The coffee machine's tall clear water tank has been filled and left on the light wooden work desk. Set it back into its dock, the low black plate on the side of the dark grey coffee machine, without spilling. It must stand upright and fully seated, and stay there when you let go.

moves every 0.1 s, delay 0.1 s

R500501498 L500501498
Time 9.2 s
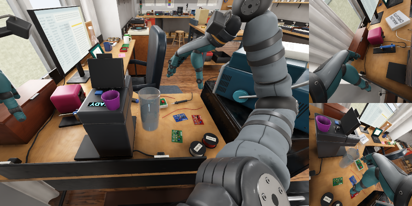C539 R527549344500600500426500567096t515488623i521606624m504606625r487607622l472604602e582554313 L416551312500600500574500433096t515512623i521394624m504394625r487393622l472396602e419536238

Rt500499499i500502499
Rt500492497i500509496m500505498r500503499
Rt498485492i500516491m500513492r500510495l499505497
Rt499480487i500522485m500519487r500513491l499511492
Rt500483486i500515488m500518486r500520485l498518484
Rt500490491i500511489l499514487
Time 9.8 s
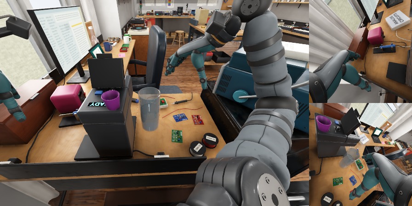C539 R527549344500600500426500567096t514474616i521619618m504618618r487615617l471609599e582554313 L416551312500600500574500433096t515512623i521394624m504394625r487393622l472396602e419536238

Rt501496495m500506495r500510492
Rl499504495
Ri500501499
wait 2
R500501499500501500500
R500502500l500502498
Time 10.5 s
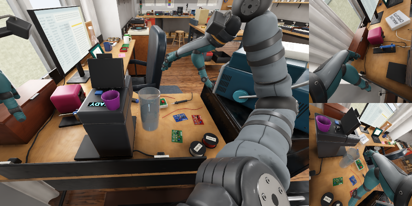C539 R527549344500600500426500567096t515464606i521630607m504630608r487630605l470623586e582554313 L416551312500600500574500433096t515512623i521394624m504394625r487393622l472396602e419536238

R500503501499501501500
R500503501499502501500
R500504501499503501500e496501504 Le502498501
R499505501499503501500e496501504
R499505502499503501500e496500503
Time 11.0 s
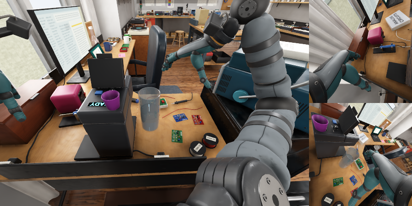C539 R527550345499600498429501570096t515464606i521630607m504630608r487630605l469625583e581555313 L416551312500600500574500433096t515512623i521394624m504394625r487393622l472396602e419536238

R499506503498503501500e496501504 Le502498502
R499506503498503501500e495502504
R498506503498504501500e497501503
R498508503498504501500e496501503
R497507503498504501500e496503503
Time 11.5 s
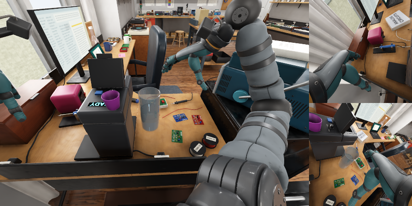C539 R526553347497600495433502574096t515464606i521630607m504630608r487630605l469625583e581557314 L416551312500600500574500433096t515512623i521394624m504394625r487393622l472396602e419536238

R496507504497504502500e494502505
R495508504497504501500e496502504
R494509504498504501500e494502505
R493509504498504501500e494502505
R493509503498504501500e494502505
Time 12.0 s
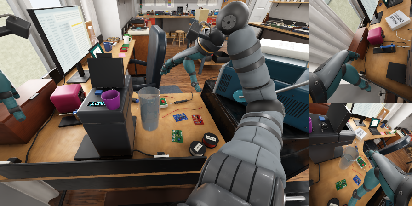C539 R523558350494599489440505580096t515464606i521630607m504630608r487630605l469625583e578561316 L416550312500600500574500433096t515512623i521394624m504394625r487393622l472396602e419536238

R492509503498504501500e494501505
R490508503498503501500e493500506
R489507504498503501500e493499506
R489507503498503501500e493499506
R488507503499503500500e493498506
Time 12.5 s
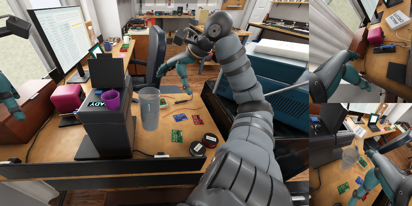C539 R518561353492599486444507583096t515464606i521630607m504630608r487630605l469625583e575563318 L416551312500600500574500433096t515512623i521394624m504394625r487393622l472396602e419536238

R487506503500502500500e491497507
R487505502500502500500e491496507
R488505502500503499500e493495506
R488504502e493494506
R488503501501502499500e492493506
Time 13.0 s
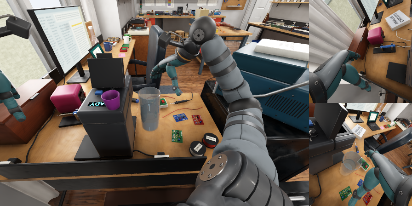C539 R511564355491598485449509585096t515464606i521630607m504630608r487630605l469625583e570563322 L416550312500600500574500433096t515512623i521394624m504394625r487393622l472396602e419536238

R488503501501502499500e492494506
R488502501502502499500e491493506
R489501501502502499500e491493506
R490500500502502499500e491493506
R491500501503503498500e491494506
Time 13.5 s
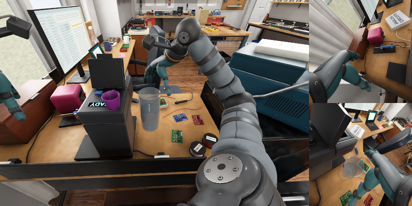C539 R504565357494599487452508588096t515464606i521630607m504630608r487630605l469625583e566560325 L416551312500600500574500433096t515512623i521394624m504394625r487393622l472396602e419536238

R491499501503502498500e490494506
R492499501503502499500e489494506
R493499501503502499500e491494505
R494499501503502498500e492493505
R495498501503502498500e491493505
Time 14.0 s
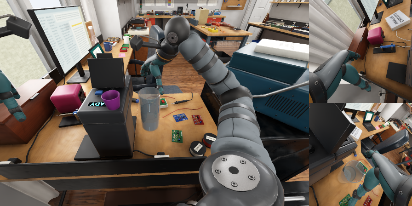C539 R500564358496600492456505590096t515464606i521630607m504630608r487630605l469625583e563557326 L416551312500600500574500433096t515512623i521394624m504394625r487393622l472396602e419536238

R496498501503502499500e493495504
R496498500503502499500e494495504
R497498500503502499500e494495504
R498498500502501499500
R498499500501501499500e495495502 Le502498501
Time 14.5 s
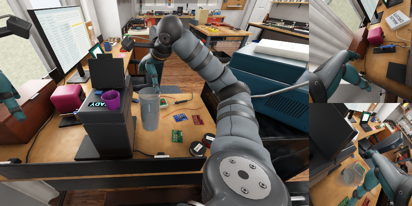C539 R497562360499600498460502592096t515464606i521630607m504630608r487630605l469625583e561554327 L416551312500600500574500433096t515512623i521394624m504394625r487393622l472396602e419536238

R499499500501501499500e496495502
R500499500502501500500e497497501
R500500499e497498501
R500500499
hold
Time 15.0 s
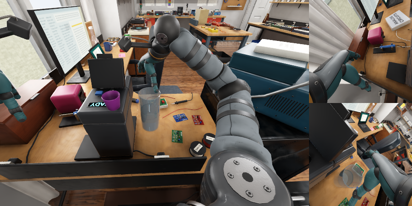C539 R497562361500600500461500592096t515464606i521630607m504630608r487630605l469625583e561552328 L416551312500600500574500433096t515512623i521394624m504394625r487393622l472396602e419536238

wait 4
R501501497
hold
hold
hold
R500511497t500503504i500495504m500496504r500496504l501497504 L503491496e505489500
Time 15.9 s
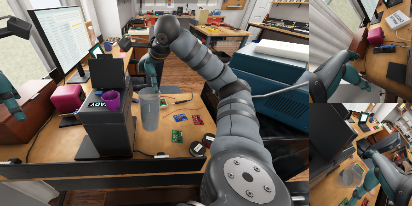C539 R497562361500600500461500592096t515464606i521630607m504630608r487630605l469625583e561552327 L416551312500600500574500433096t515512623i521394624m504394625r487393622l472396602e419536238

R500522497t500509508i500490508m500490508r500490508l502493508 L507481494e508478499
R501530497t500511509i500487510m500488510r500488510l502490510 L510471488e509468493
R501532497500501500500t500510507i500488509m500487509r500487509l502490510 L511465482500499500500e510463487
R501528497t500508504i500489507m500489507r500489507l501490508 L510462474e510461481
R500519498t500505503i500494504m500493504r500493504l500491507 L509464468e509464477
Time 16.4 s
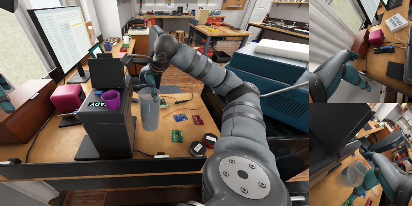C539 R497573360500600500462500592096t515474615i521617617m504618619r487618615l472615594e567554325 L420539308500600500574500433096t515512623i521394624m504394625r487393622l472396602e422524234

R500510498t500504502i500492505m500491504r500491504l500490507 L507467463500499499500e507470473
Rt500504502i500489505m500488503r500489503l500490506 L506470460e507472470
Rt500506504i500487504m500489503r500489502l501491505 L506474457e507474465
Rt500508504i500499500m500490501r500492501 L505477455e508476462
Rt500509504r500494500 L503480453499499500500e507482463
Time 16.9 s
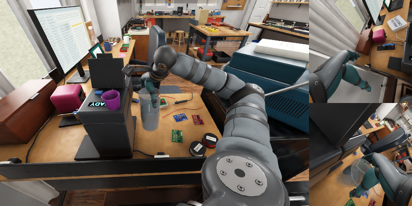C539 R497578360500600500462500593096t515482620i521604624m504602625r487602621l472600604e569554324 L424521289501600500575499434096t515512623i521394624m504394625r487393622l472396602e424508217

Rt500512503m500501500r500494500l500499501 L502481452e506487464
Rt500510501i500503499m500501500 L502484451e505492465
Rt500506502i500494502m500493500r500499500l500498501 L502486452e503497468
Rt500520503i499482505m500484500r500496501 L501489456e502500474
Rt500538502i499473506m500479499r500493501 L500491462499500499500
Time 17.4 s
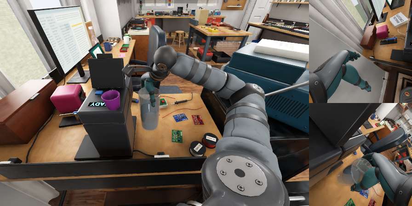C539 R497578360500600500462500593095t515494624i521606624m504601625r487596621l473596606e569554324 L425510261501600499576499435096t515512623i521394624m504394625r487393622l472396602e426503192

R500501498500500499500t501548500i499474505 L500494471
R501502498 L500496480
Rt500545499i499474504m501480499r501495500 L500499489
Rt500543499i499473505r501494500
Rt499542499
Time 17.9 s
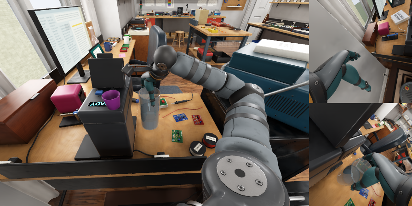C539 R497578360500600501462500593089t516498625i521604625m503599625r487595622l473596607e568554324 L425507250502600498576498435096t515512623i521394624m504394625r487393622l472396602e426504187

hold
Ri498471505r501497500
L500501498
L500501497
L500502496
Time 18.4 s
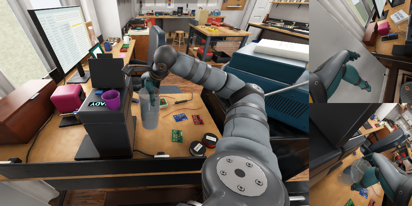C539 R497578360500600501462499593089t516497625i522605625m503599625r487595622l473596607e569554324 L425507250502600498576498435096t515512623i521394624m504394625r487393622l472396602e426504187

hold
hold
hold
R501495497
R502487496i498473505r501495501
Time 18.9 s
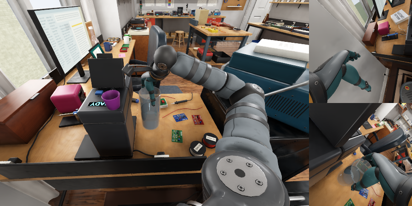C539 R497578360500600501462499593089t515497625i522605625m503599625r487595621l473596607e568554324 L425507250501600498576498435096t515512623i521394624m504394625r487393622l472396602e426504187

R503478495500499500500
R505476494
R506477494r501494500
R505482495
R503491496
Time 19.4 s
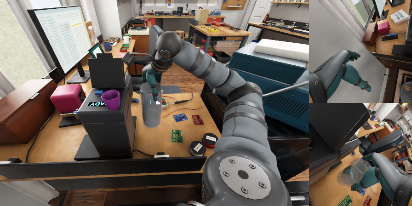C539 R499568358501600499461501592089t515496625i521603625m503597626r487593622l473596607e567553325 L425507249501600498576498435096t515512623i521394624m504394625r487393622l472396602e426504187

Ri498475504r501499500
hold
hold
R500492492i498477504m502482499r501496500
R500486484
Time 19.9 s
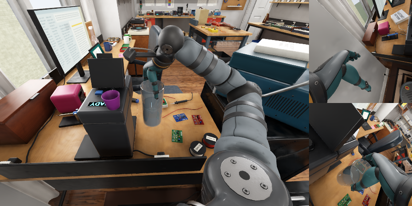C539 R500567357501600499461501592088t515496625i521602625m503597626r487594622l473596607e567553325 L425507249502600498576498435096t515512623i521394624m504394625r487393622l472396602e426504187

R499478475500498500500
R500473470500496500500r501498500
R501473468500494500500e490490505
R502474469500492500500e493486503
R502475468500491500500e496482501
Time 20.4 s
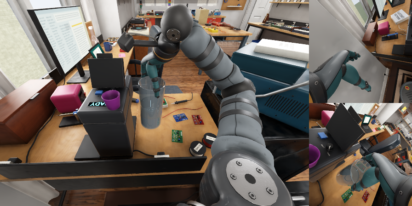C539 R500556345500600500456501590089t515496625i521603625m504597626r488594622l473596607e563550327 L425507249502600498576498435096t515512623i521394624m504394625r487393622l472396602e426504187

R502475464500489500500e500478498
R503475460500488500500e502474495
R503476455500488500500e499475496
R500478450500488500500e496473496
R493482448499490500500e492468495
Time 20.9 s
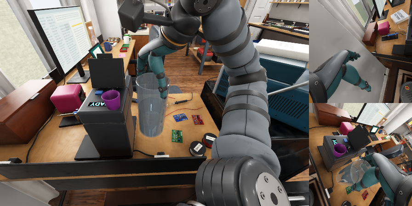C539 R501543322501600500437501578089t515496625i521603625m504597626r488594622l473596607e563536324 L425507249502600498576498435096t515512623i521394624m504394625r487393622l472396602e426504187

R486484448499492501500e485464494
R475488453499494500500e474462495
R464491460499496500500e464462495
R455493468e460463492 L500501499
R451495475e461466488
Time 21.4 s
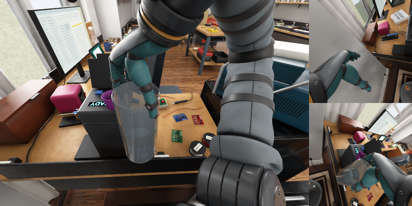C539 R491537300501600499428502570089t515496625i521603625m504597626r488594622l473596607e553520322 L425507250501600498576498435096t515512623i521394624m504394625r487393622l472396602e426504187

R448496482500501501500e459472487
R447497488e456479487
R447498493500502501500e456485488
R446498498500503501500e456490487
R446498504500504502500e458495487
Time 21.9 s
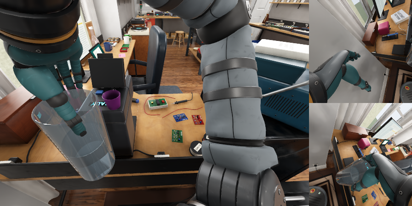C539 R463536291502600499429502571089t515496625i521603625m505597626r488594622l473596607e530507315 L425507250501600498576498435096t515512623i521394624m504394625r487393622l472396602e426504187

R448499511500504502500e461499488
R452501520500504501500t502543500i498477504m500482499e465503491
R456504529501505501500e469507494
R464508537501505501500e476511498
R473513543500506501500e483514503
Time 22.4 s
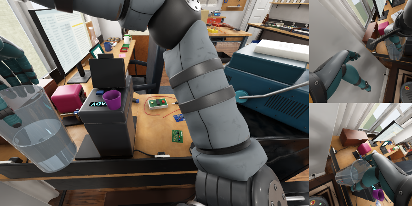C539 R435537299502600498435502576090t515495625i521604625m504597626r488593622l473596607e510507310 L425507250502600498576498435096t515512623i521394624m504394625r487393622l472396602e427504187

R484520545500506501500m500484499r500500501e489519511
R492528545501507501500e495521515
R500536539501507501500r500498500e502520517
R506541531500507501500i498478504r501495500e506519517
R510540520500506500500e507517515
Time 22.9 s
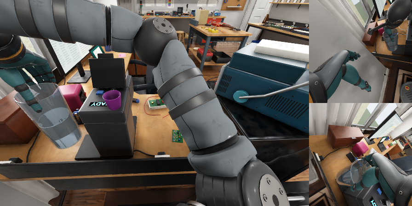C539 R426551321501600498445502583090t515495625i521603625m503597626r488594622l473596607e505517316 L425507249502600498576498435096t515512623i521394624m504394625r487393622l472396602e427504187

R510536512500505500500t501545500m501484499r500498500e506514511
R508527505500504500500e504509507
R507519502e502506504
R504508500501501501500
hold
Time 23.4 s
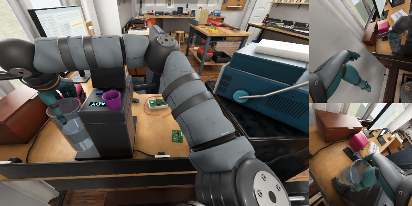C539 R430569328501600498451502587090t516494625i520603625m503596626r487593622l473596607e508524322 L425507249502600498576498435096t515512623i521394624m504394625r487393622l472396602e427504187

hold
Rt500545500i499478504
hold
R502498500
hold
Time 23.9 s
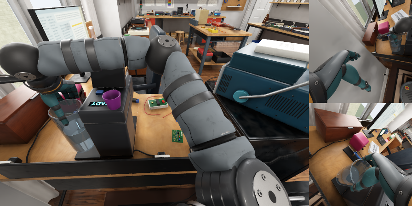C539 R430570328500600498452501588090t515494625i521603625m503596626r487593622l473596607e509524322 L425507249502600498576498435096t515512623i521394624m504394625r487393622l472396602e427504187

hold
hold
R506500499500500499500
R510501499t499545500m502484499
R512502499500500499500
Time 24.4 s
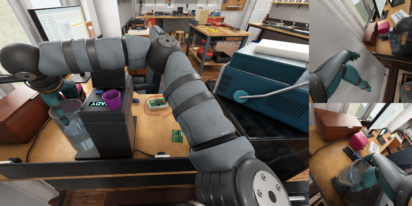C539 R431570328501600498452502588090t515494625i521603625m503596626r487593622l473596607e509524322 L425507249502600498576498435096t515512623i521394624m504394625r487393622l472396602e427504187

R511503499500500499500
R508504499500500499500
R505504499
R502503499
R501503499
